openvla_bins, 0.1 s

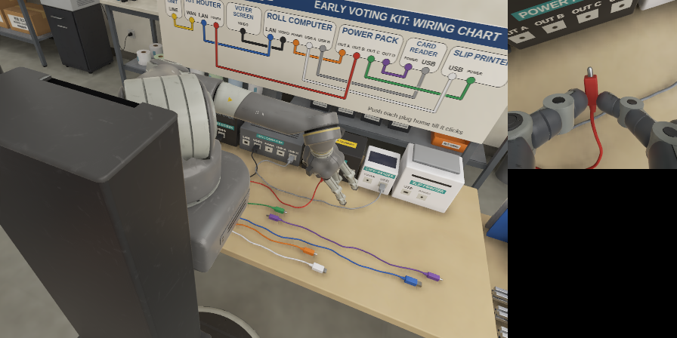R 218 22 1028, 21 43 88, 72 54 -43, 8, tips 0 -17 175, 30 94 176, 0 14 177, -30 95 176. Base. Camera 775, 6 -75 -66

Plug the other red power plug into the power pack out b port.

126 125 135 133 120 118 0 128 128 128 128 128 128 128 128 128 128 128 128 128 128 128
